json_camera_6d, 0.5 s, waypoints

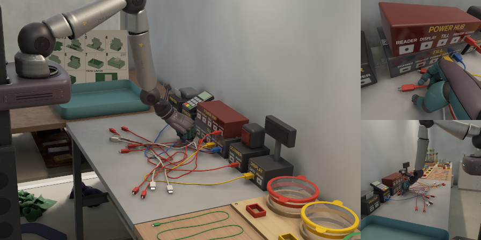R 24 66 2015, 11 71 69, 94 16 -31, 12, tips 15 27 124, 15 65 125, 7 43 70, -10 41 63, -21 39 58. Base. Camera 799, 4 -93 -36
{"arm": {"position": [0.024, 0.066, 2.015], "rotation": [0.336, -0.684, 0.648, 0.935, 0.161, -0.315], "gripper": 0.012, "thumb": [0.015, 0.027, 0.124], "index": [0.015, 0.065, 0.125], "middle": [0.007, 0.043, 0.070], "ring": [-0.010, 0.041, 0.063], "little": [-0.021, 0.039, 0.058]}, "base": [0.000, 0.000, 0.000]}

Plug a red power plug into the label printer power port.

{"arm": {"position": [0.025, 0.067, 2.016], "rotation": [0.321, -0.686, 0.653, 0.941, 0.155, -0.300], "gripper": 0.011, "thumb": [0.015, 0.028, 0.124], "index": [0.015, 0.065, 0.125], "middle": [0.006, 0.043, 0.074], "ring": [-0.010, 0.041, 0.065], "little": [-0.021, 0.039, 0.060]}, "base": [0.000, 0.000, 0.000]}
